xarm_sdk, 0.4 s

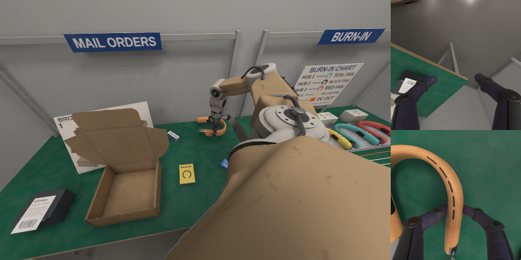R 297 -635 61, 4 -5 -100, -56 82 -7, 20, tips 0 -19 145, 0 17 145. L 482 360 226, 34 6 -94, 14 98 11, 67, tips 0 42 146, 0 -42 147. Base. Head -57 42. Camera 63 -72 633, 40 -62 -68, -83 -55 0
right.set_servo_cartesian([296.7, -634.5, 60.8, -176.1, 0.3, -145.6])
right.set_gripper_position(132)
right.move_thumb(0.0, -19.2, 144.9)
right.move_index(0.0, 17.0, 144.5)
left.set_servo_cartesian([482.5, 360.2, 226.2, 173.2, 19.0, 169.8])
left.set_gripper_position(453)
left.move_thumb(0.0, 42.2, 146.3)
left.move_index(0.0, -41.5, 146.9)
base.move(0.0, 0.0, 0.0)
head.move(-56.6, 42.4)

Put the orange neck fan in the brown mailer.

right.set_servo_cartesian([282.6, -586.0, 111.3, -182.8, 0.1, -156.2])
right.set_gripper_position(30)
right.move_thumb(0.0, 7.5, 131.8)
right.move_index(0.0, -18.8, 124.7)
left.set_servo_cartesian([483.1, 360.2, 226.0, 173.2, 19.0, 169.8])
left.set_gripper_position(455)
left.move_thumb(0.0, 42.1, 145.6)
left.move_index(0.0, -41.8, 146.9)
